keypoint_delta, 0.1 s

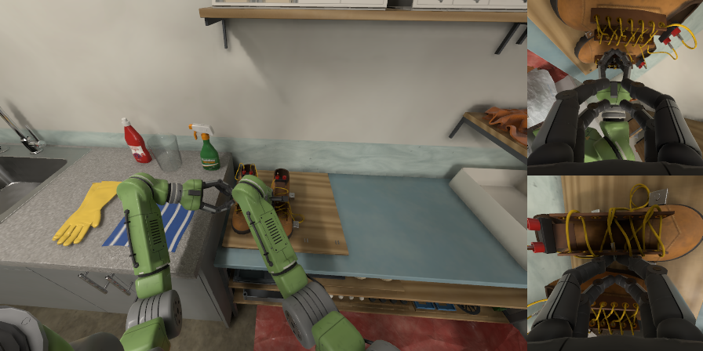R 20 594 503, 21 81 54, -1 56 -83, 3, tips 18 -9 147, 18 10 148, -18 6 147, -18 -8 147. L -112 493 437, 85 44 30, 1 -56 83, 15, tips 19 15 146, 18 -15 146, -18 -15 147, -18 15 147. Base. Camera 723, 0 67 74, 100 -1 0

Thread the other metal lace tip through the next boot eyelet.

R501500500500503497500498504t500499499i500498498m500494500r500505500 L500500500500497504500503496t500501500i500500500m500501500r500499500 B500500500
